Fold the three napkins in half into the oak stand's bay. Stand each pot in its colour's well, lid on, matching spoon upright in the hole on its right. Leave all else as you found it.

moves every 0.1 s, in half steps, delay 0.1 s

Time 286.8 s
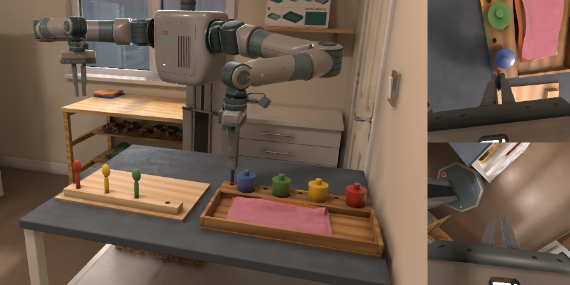C518 R368583651500600500411500454016e314523716 L518608527500600500476500403011e589532572

L500518502
L500518504
L500518504
L500518502
L500516502
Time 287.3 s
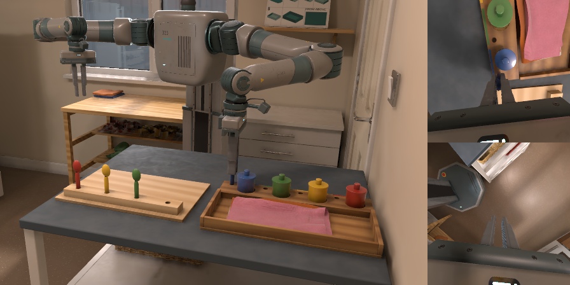C518 R368583651500600500411500454016e314523716 L518612527500600500476500403011e589533572

L500512502
hold
L500502502
hold
hold
L500500502500500500525
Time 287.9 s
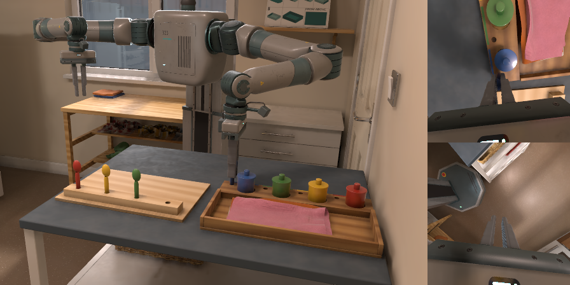C518 R368583651500600499411500454016e314523716 L518614527500600500476500403011e589534572

hold
hold
hold
hold
hold
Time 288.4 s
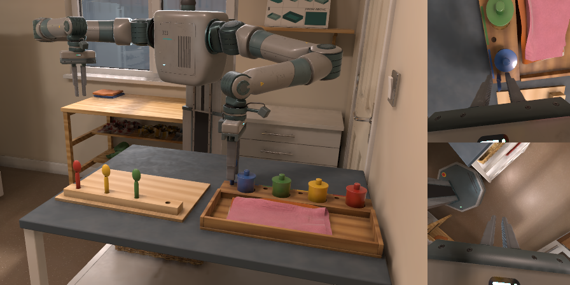C518 R368583651500600500411500454016e314523716 L518614527500600501476500403036e589534572

hold
hold
L498472502
L494448503
L487424506
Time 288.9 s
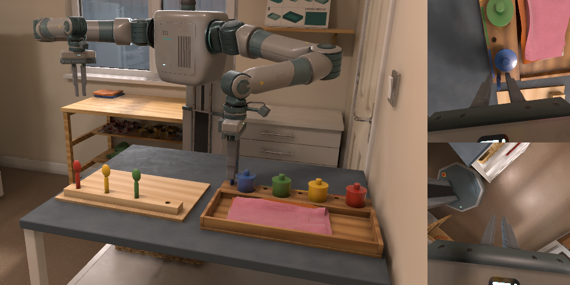C518 R368583651500600500411500454016e314523716 L518612527500600500476500403036e589533572

L479418509
L461420509e475484479
L444430507e460490469
L429448494e445496458
L421464475500502500500
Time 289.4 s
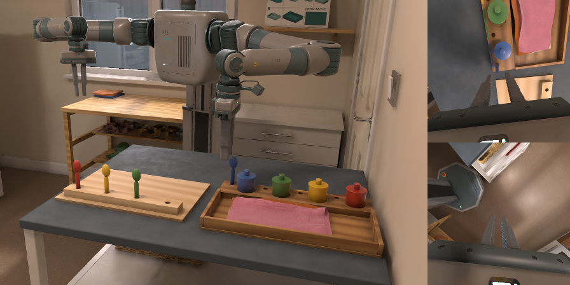C518 R368583651500600500411500454016e314522716 L510598527500600500476500403036e585530568

L413478450500504500500
L407484429
L401488417500504500500
L397492414498504500500
L395494416498504500500e369504445
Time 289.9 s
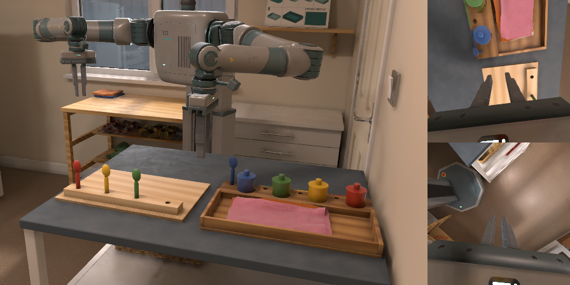C518 R368583651500600500411500454016e314523716 L492595514500600501474501404036e565533557

L396496420498504500500e370500453
L396500424498504500500
L397502428
L398508442
L402512455
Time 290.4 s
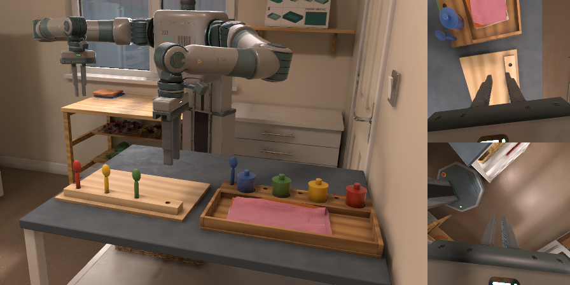C518 R368583651500600500411500454016e314522716 L472595499500600502472501404036e541533549

L406526475
L410540489496502500500
L426558501
L442572507
L465578508e458534503
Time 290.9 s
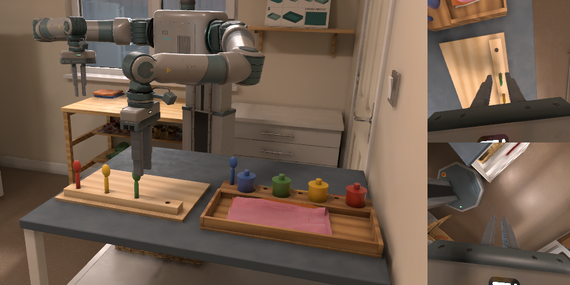C518 R368583651500600500411500454016e314522716 L456602496500600500471500404036e525535548

L481574506
L492552503
L498530502
hold
hold
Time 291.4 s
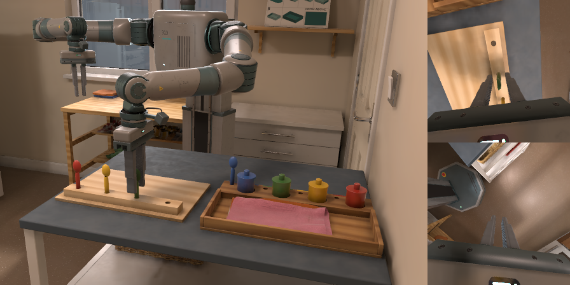C518 R368583651500600499411500454016e314522716 L453613497500600500471500404036e521541549

hold
hold
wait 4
L504498502500500500495
hold
L504498502500500500495
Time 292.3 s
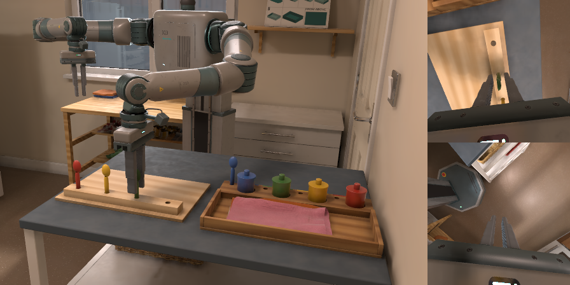C518 R368583651500600499411500454016e314522716 L453613497500600500471500404031e521541549

hold
L502496502500500500495
hold
L502498502500500500495
L500498502
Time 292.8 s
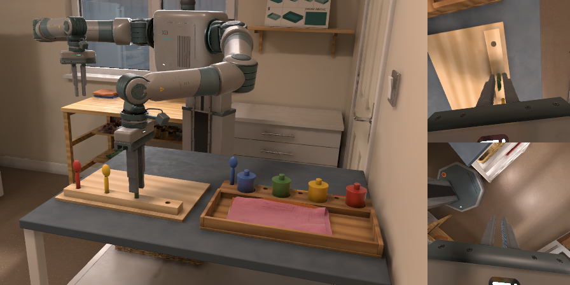C518 R368583651500600500411500454016e314522716 L453613497500600500471500404016e521541549

L500498502500500500495
hold
L502498502500500500497
hold
L502498502500500500497
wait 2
L500490502
L500480502
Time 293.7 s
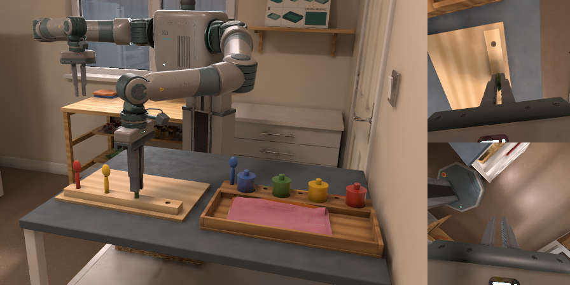C518 R368583651500600499411500454016e314522716 L453613497500600500471500404011e521541549

L500468502
L502460502
L502456502
L504454502
L508448503
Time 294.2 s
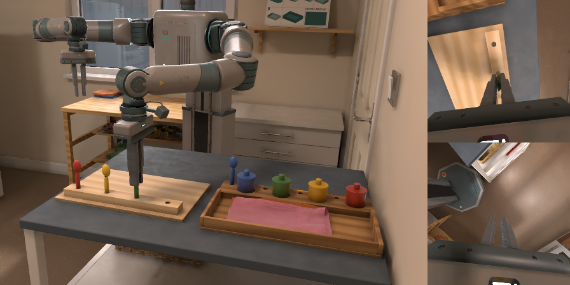C518 R368583651500600499411500454016e314522716 L453607496500600500471500404011e521538548

L519442506
L533444508
L548452510
L566460512
L582466514500498500500e573482503
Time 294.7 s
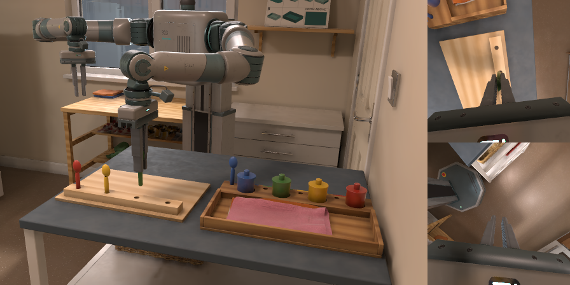C518 R368583651500600499411500454016e314522716 L457598497500600500471500404011e526535548

L599468516
L613472519
L621476522502498500500
L628482523
L628488525502498500500
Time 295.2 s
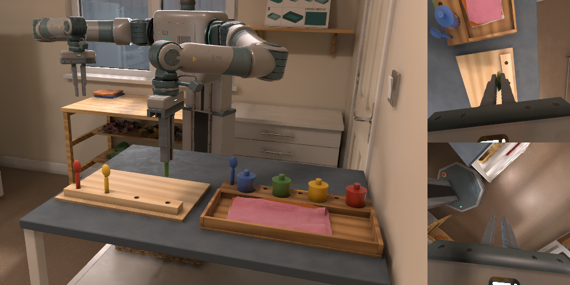C518 R368583651500600499411500454016e314522716 L478592500500600500472500404011e549532551

L628492525
L628496525500496500500
L628498525
L628498523500496500500
L626498525
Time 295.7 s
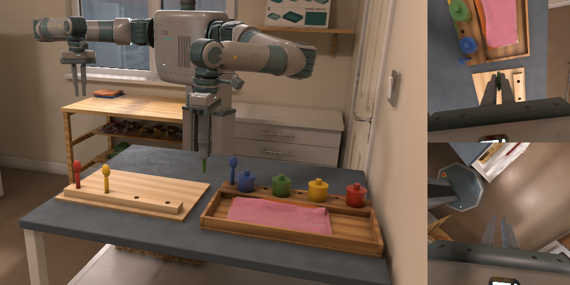C518 R368583651500600499411500454016e314523716 L503592505500600500474500404011e571531560

L624498527502496500500
L618498530
L609498533
L601500538
L592508547500498500500
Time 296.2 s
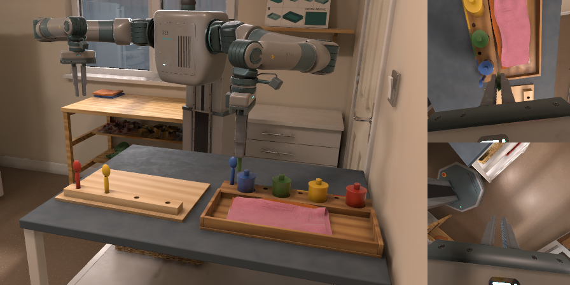C518 R368583651500600500411500454016e314523716 L526592510500600500475500403011e588528571

L585522554
L571538554
L554550546
L536562534
L521566522
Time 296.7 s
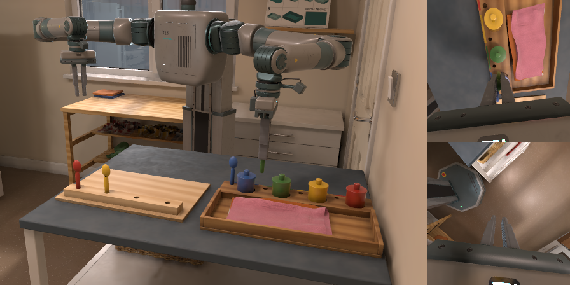C518 R369583651500600499411500454016e314523716 L540598519499600500476500403011e599526581

L512550513
hold
hold
hold
hold
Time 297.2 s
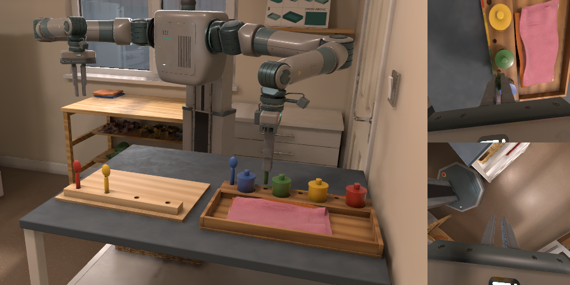C518 R368583651500600500411500454016e314523716 L542606520500600500476500403011e600527582

hold
hold
L498498502
L496498502
hold
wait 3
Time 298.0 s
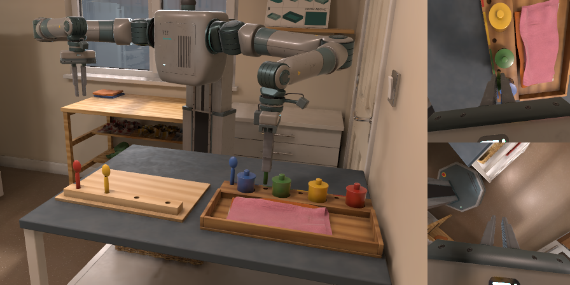C518 R368583651500600500411500454016e314523716 L542606520500600500476500403011e600527582

L500502502
L502506502
L502512502
L502514502
L500516502
L500516502
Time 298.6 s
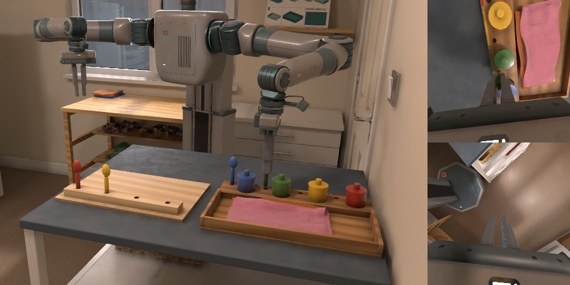C518 R368583651500600500411500454016e314523716 L542608520499600500476500403011e600527582

L500518502
L500518502
L500518502
L500516502
L498514502
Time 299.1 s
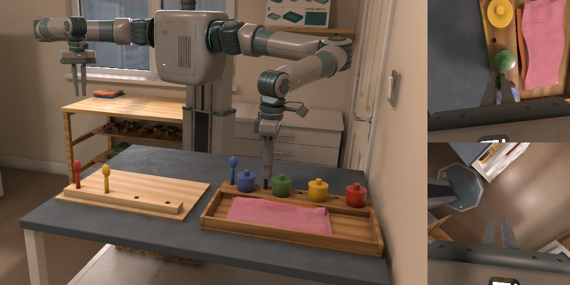C518 R368583651500600500411500454016e314523716 L542612520500600501476500403011e599528581

L498512504
hold
L500502504
hold
hold
L500500502500500500525
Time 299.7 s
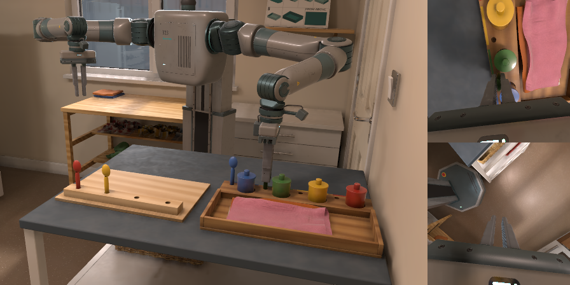C518 R368583651500600500411500454016e314523716 L542614520500600500476500403011e599529581

L500498502
hold
hold
hold
hold
L498472504
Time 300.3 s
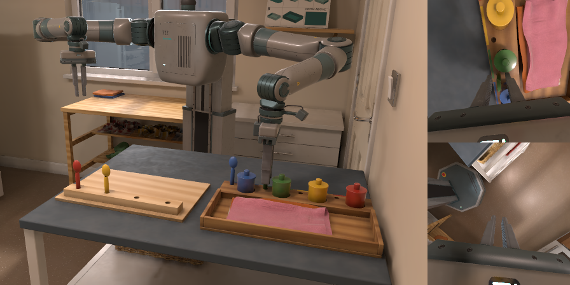C518 R368583651500600500411500454016e314523716 L542614520500600500476500403036e599529581

L497448504
L491424505
L483414506
L466414506e488488485
L448422506e477492475
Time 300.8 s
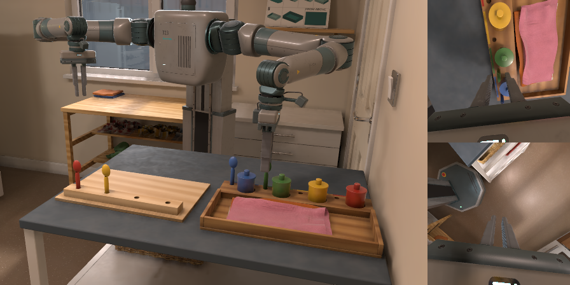C518 R368583651500600500411500454016e314523716 L540602521499600500476500403036e600527582

L431440494
L421458477
L408472457500502500500
L398480440
L389484435500504500500
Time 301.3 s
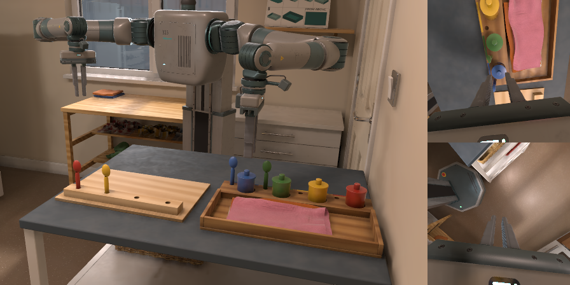C518 R368583651500600500411500454016e314522716 L525593515499600500476500403036e589528572

L384490439e388512423
L381494452500504498500e389508431
L378496460498504500500e388510437
L375496469498504500500e386512443
L372498473498504500500e387512451
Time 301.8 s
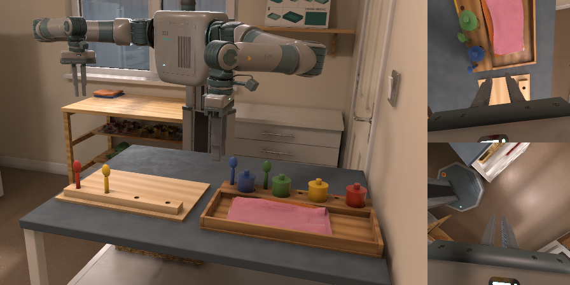C518 R368583651500600500411500454016e314523716 L502592505500600501473501404036e568531558

L369500479e382508454
L367500484498504500500
L366502488
L368502492
L369502496
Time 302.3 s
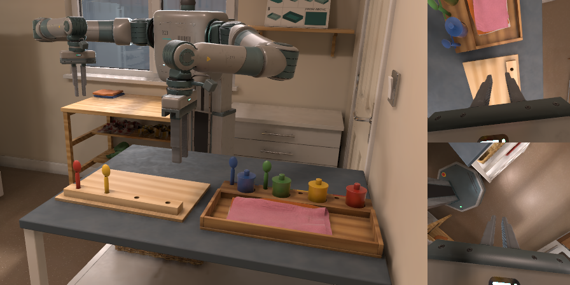C518 R368583651500600500411500454016e314523716 L476593501500600501471501404036e546532550

L371502499
L373504503
L378508505
L382510506
L388516507e387500501
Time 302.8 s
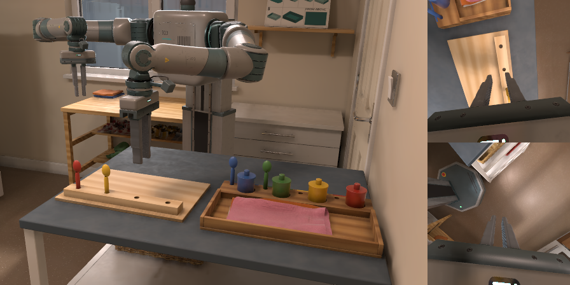C518 R368583651500600500411500454016e314523716 L452595501500600501471501404036e523533548

L396528508
L406542509
L425558509
L443570511
L465576508
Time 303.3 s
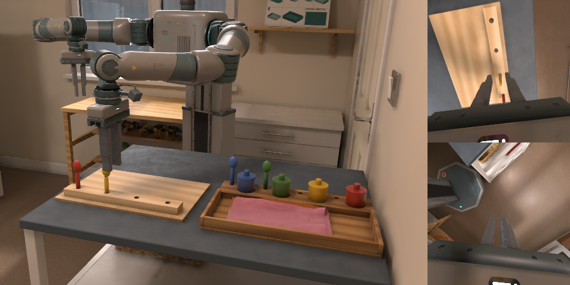C518 R368583651500600499411500454016e314522716 L434603502500600501471501404036e506536549

L481574506
L495554505
L498530502
hold
hold
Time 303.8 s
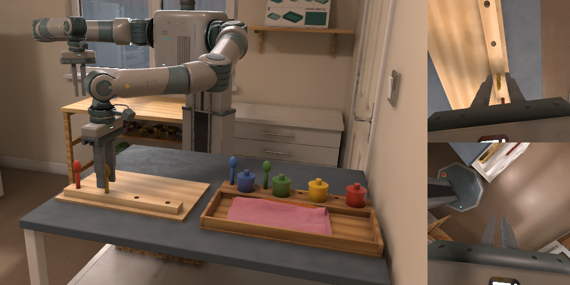C518 R368583651500600499411500454016e314522716 L431613503500600500471500404036e502542551

hold
hold
hold
hold
L506498501
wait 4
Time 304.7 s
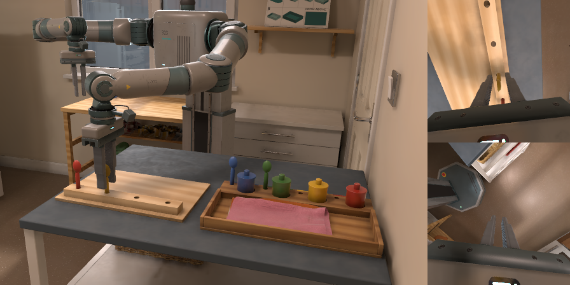C518 R368583651500600499411500454016e314522716 L432613503500600500471500404036e503542550

L500498504500500500495
hold
hold
L500498502500500500495
hold
L502498502500500500495
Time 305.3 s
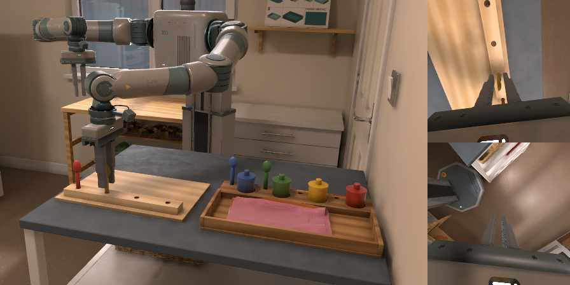C518 R368583651500600499411500454016e314522716 L431613503500600500471500404026e503542551

L502498502
L502498502500500500495
hold
L502498502500500500495
hold
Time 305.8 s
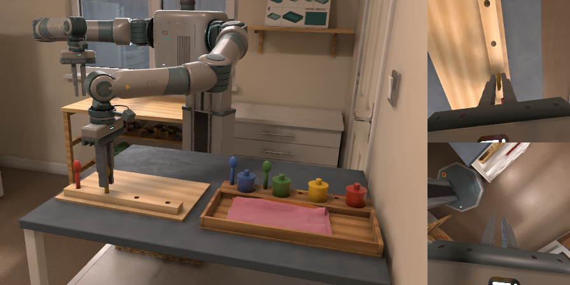C518 R368583651500600499411500454016e314522716 L431613503500600500471500404011e502542551

L502498502500500500497
hold
L502498502500500500497
hold
L502496502
L502490502
L502480502
L502470502
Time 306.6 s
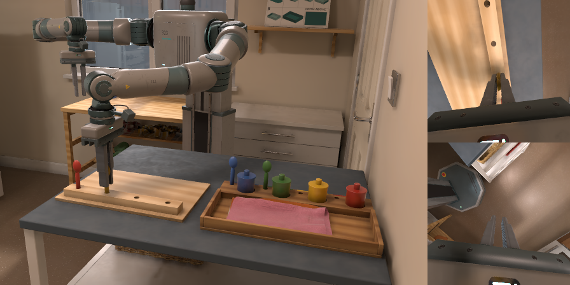C518 R368583651500600499411500454016e314522716 L431613503500600500471500404011e502541550

L502462502
L502458502
L504454502
L510448503e505470495
L519442504
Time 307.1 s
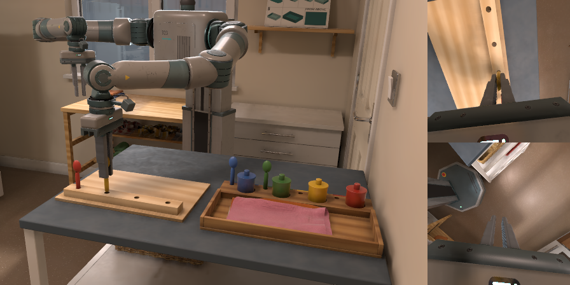C518 R368583651500600499411500454016e314522716 L432605503500600500471500404011e503538550

L533444506
L547452504
L563462505
L579470503
L595474503
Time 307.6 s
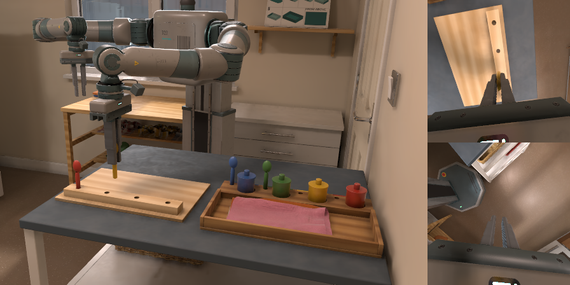C518 R368583651500600499411500454016e314522716 L440596503500600500471500404011e513533548

L607476501500498500500
L617478500
L623482499e605492506
L627486501502498500500e608492511
L627488501e607490515
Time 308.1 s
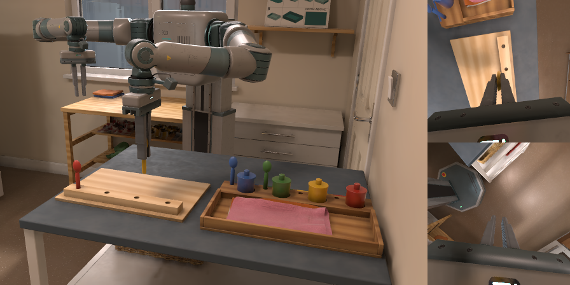C518 R368583651500600499411500454016e314522716 L460593503500600500472500404011e530533548

L625490503502498500500
L625492501
L623492501
L625492501500498500500
L625492501
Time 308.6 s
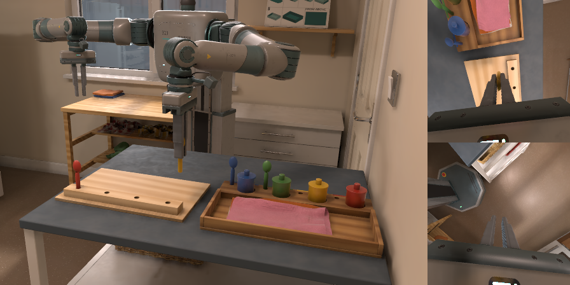C518 R368583651500600499411500454016e314523716 L486591503500600500473500404011e555531553

L627494503
L627494503
L627496503
L625496503
L625496505500498500500
